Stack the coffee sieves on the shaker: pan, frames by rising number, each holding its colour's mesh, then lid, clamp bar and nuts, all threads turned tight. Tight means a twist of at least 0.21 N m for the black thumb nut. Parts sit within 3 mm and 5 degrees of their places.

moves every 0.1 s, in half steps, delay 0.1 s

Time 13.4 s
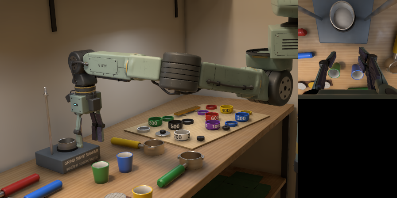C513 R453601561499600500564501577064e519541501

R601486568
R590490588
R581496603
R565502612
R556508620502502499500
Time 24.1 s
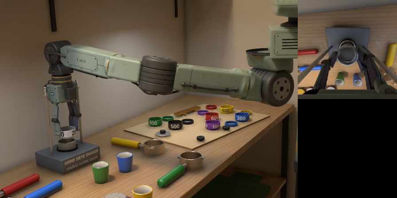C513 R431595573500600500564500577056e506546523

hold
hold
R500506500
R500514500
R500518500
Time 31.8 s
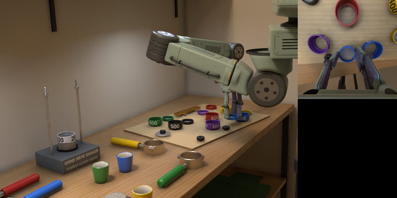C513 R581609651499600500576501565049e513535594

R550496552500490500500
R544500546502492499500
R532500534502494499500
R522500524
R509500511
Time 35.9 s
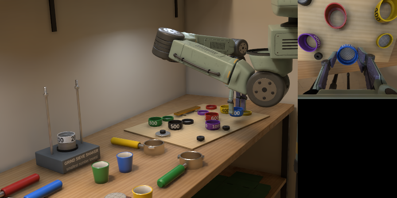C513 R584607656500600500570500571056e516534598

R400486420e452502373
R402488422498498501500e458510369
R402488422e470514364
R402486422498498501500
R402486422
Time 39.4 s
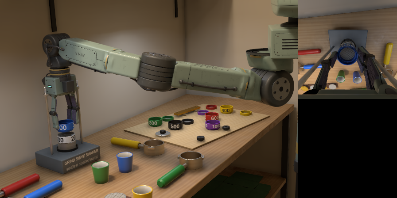C513 R430589573500600499565501576056e505544526

hold
R500508500
R501514502
R500520500
R500520500
R500516500
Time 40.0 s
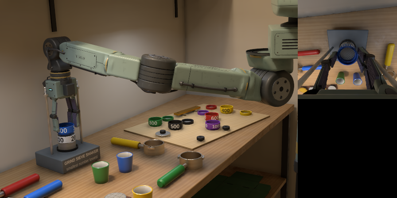C513 R430592573500600499565501576056e505545525

R500510500
hold
hold
hold
R500500500500498500510
R500500500500498500507
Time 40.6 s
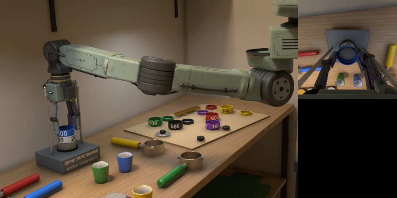C513 R430594573500600500565501576056e505547525

hold
hold
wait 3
R509494492
R519486484
R529488475
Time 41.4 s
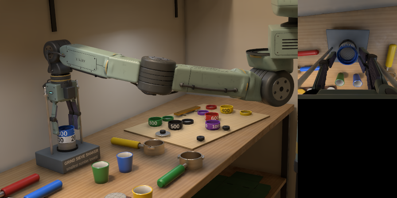C513 R431594573500600499564501577064e505546524

R536494471
R541500464
R546500463
R557500463
R569500470502500499497
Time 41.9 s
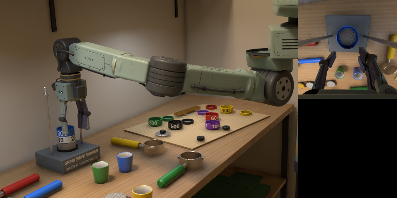C513 R440592565499600499564501577064e512545510

R587504490
R602508514
R607508543
R606510564e508500490
R605510582e493500509
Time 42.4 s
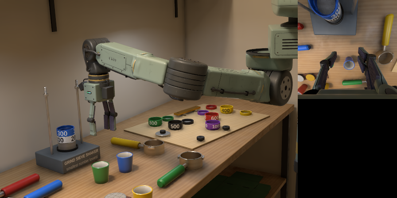C513 R464593565498600500564501577061e522544496

R600510585
R602510588
R601510586
R601512586
R598512586
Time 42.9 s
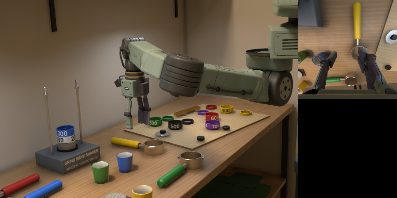C513 R491596586499600500564501577061e519542501

R599510587
R598510586
R599510587e460486589
R599510587e462486600
R598510586e469484607
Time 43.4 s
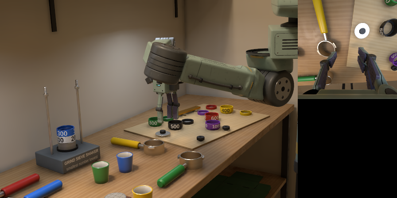C513 R517599609499600500564501577061e510537519

R598510586
R595510585
R596510587e483508631
R595510585e488526635
R597512588e502520639
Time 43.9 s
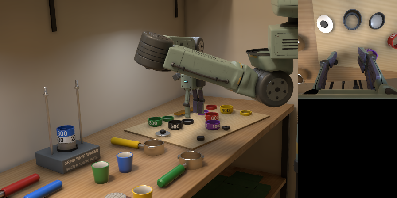C513 R542602631499600499564501577061e503534551

R597512588e520504638
R596510587
R595508585
R596510587
R597510588
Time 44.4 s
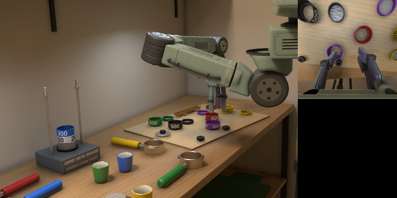C513 R568605654499600499564501577061e509536587

R594510586
R591510585502502499500
R587510583
R573508571
R559506556
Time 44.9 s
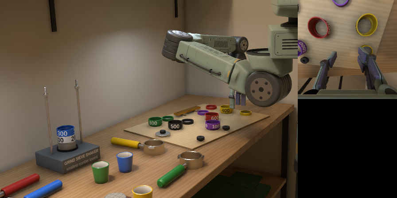C513 R593608677499600499565501576061e528537615

R540504539
R524502528
R509500515
R503500505
hold
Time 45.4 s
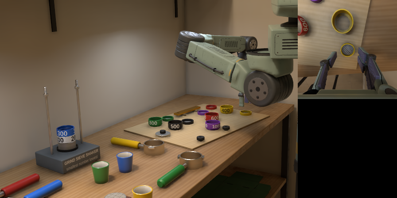C513 R603609686499600500565501576061e538539625

hold
R497512499
R499526498
R499534498
R500536500
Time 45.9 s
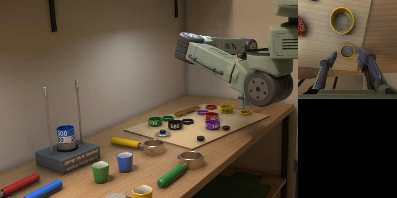C513 R603612686500600500565500576061e537541625

R498530501
R500518500
R500510500
R500504500500500500481
hold
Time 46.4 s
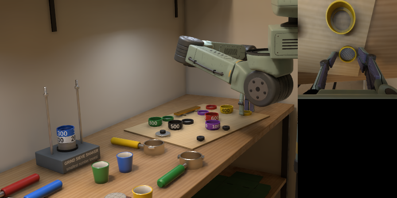C513 R603618686499600500565500576061e537544626

hold
hold
hold
hold
R500486500
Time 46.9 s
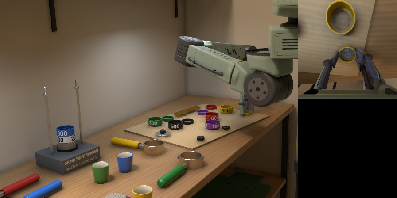C513 R603618686499600500565500576049e537544626

R497472502
R483460510
R467456520
R449460531
R438472537
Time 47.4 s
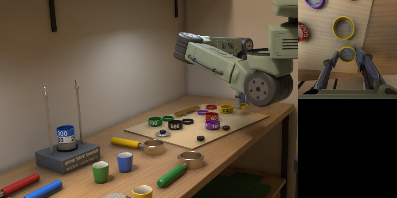C513 R598609689500600500565500576049e536540624

R438486537
R450498530
R466504521
R476504514
R488502507
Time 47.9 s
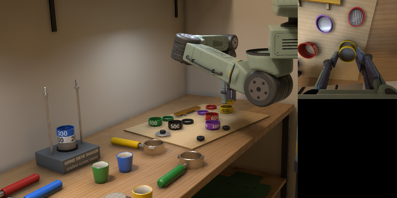C513 R585607697500600500565500576049e534541622

hold
hold
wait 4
R503500501
hold
hold
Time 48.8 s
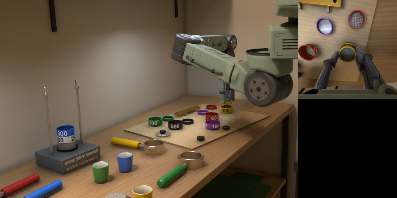C513 R584607697499600500565500576049e534541622

hold
R498508501
R498514501
R500518500
R502518499
R500516500
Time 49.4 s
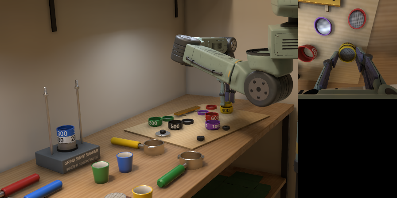C513 R584610697499600500565501576049e534542623

R500510500
R500506500
hold
hold
hold
R500498500500498500519
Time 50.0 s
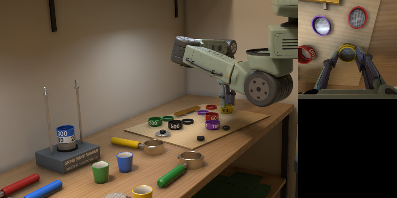C513 R584612697499600500565500576049e534544623

Re498508501
hold
hold
hold
hold
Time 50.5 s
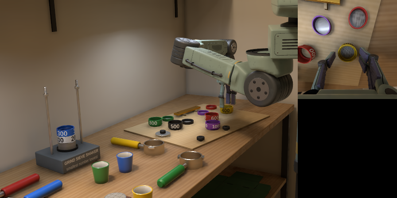C513 R584612697499600500564500577068e533545623

R500510500
R500518500500502500500
R500520500
R500514500
R500508500
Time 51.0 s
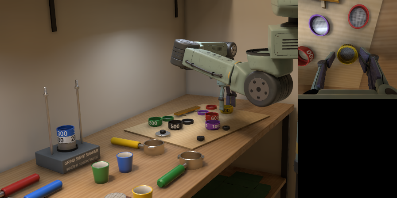C513 R584615697499600500565500576068e533546623

R500504500500500500481
hold
R500500500500498500500
hold
hold
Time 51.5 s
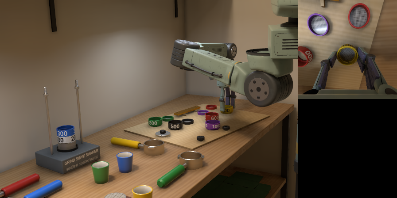C513 R584616697500600500564500577057e533546623

hold
R498484497
R493470492500500500492
R475460473
R454460451
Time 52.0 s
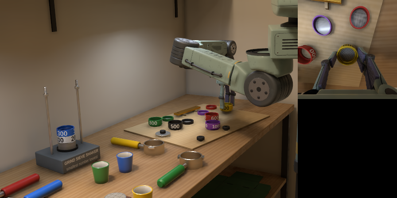C513 R583612696499600500564500577057e533545622

R433468431
R420476417
R416482411
R414482407
R411484406
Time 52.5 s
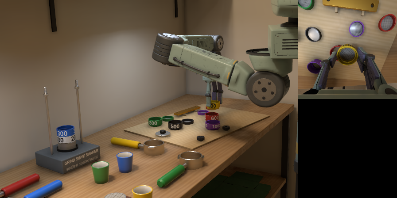C513 R564605676500600501564500577057e517538603

R412484408
R413484405
R413484405
R415484409e475504384
R412484408
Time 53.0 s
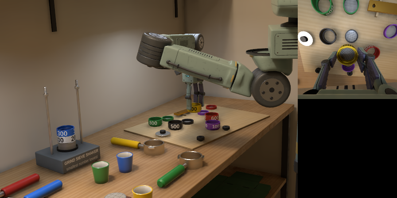C513 R541600651500600501564500577057e505535572

R411486406
R413484405
R417484408
R415484409
R413484405
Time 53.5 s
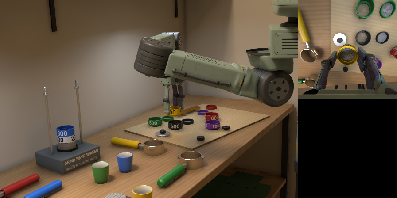C513 R518596627500600500564500577057e504537540

R416484406
R414484407e527518414
R415484409
R416486406
R415484404
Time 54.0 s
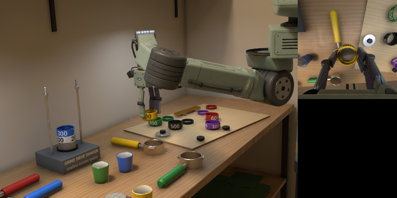C513 R496592602500600500564500577057e511541515

R416484406498502501500
R413484405
R414484407
R414484407e525492471
R412486408e524476481
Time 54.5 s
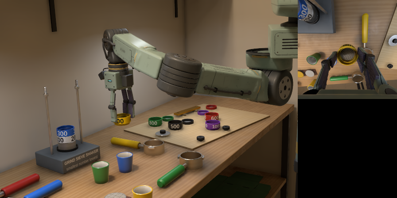C513 R474587577500600500565500576057e518543501

R407484416
R403486444
R401490471
R409494503
R421496524
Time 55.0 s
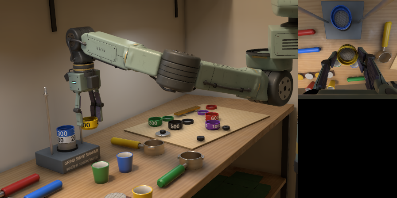C513 R449584561501600500565499576057e518541503

R440498536
R449498540
R456500540
R461500540
R470500532
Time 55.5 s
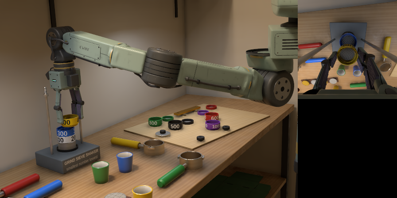C513 R434584569500600500565500576057e509541519

R477500523
R487500513
hold
hold
hold
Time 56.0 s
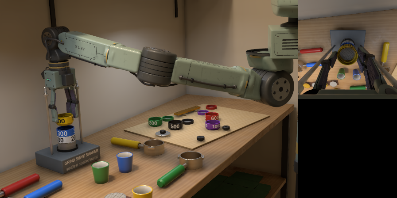C513 R430584573500600500565501576057e505541527

R501506502
R501514502
R500520500
R500520500
R500516500
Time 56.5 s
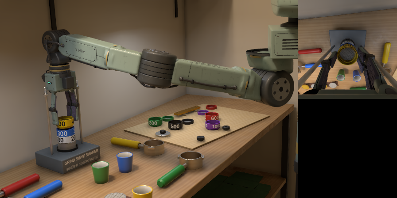C513 R430587573500600500565501576057e505542527

R500510500
hold
hold
hold
R500500500500498500510
R500500500500498500507
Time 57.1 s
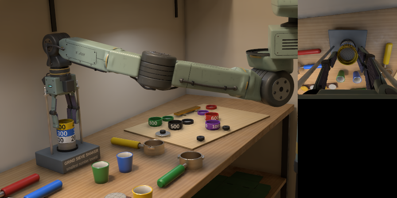C513 R430589573500600500565501576057e505543526

hold
hold
hold
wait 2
R510492494
R520486486
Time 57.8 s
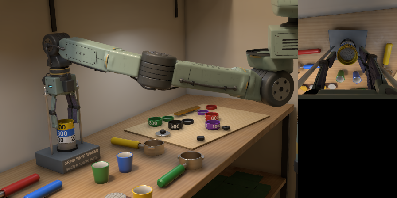C513 R430589573500600500564501577064e505543526

R528488476
R534494470
R539500465
R545500462
R555502463
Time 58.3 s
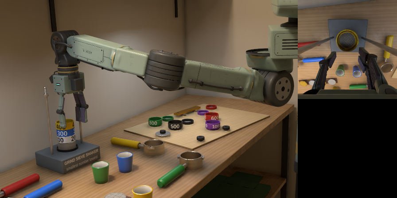C513 R439587566499600499564501577064e510542515

R565502468
R579506483
R590510506499500498497
R593514542
R593518573
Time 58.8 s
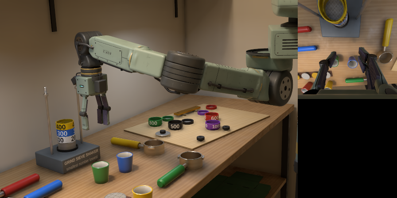C513 R458588563499600499564501577061e520541500

R585520591
R580520599
R578520603
R579520604502500499500e467502546
R576520599
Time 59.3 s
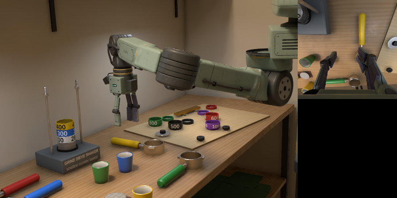C513 R480594587499600499564502577061e518539504

R576520599
R578520603
R576518599
R577520601
R577520601
